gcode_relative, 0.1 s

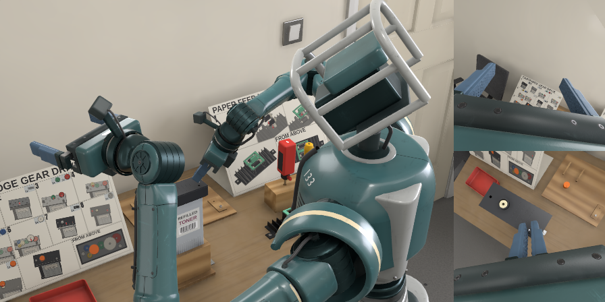R 454 -166 318, 54 5 -84, 13 -99 3, 8. L 474 295 679, 95 -30 -11, -30 -95 7, 110. Base. Camera -97 1033 1184, 32 -80 -52, -93 -37 0

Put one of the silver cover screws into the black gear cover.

T1 G91 G1 X0.0 Y0.0 Z-2.4 A0.0 B0.0 C0.0 S0.0
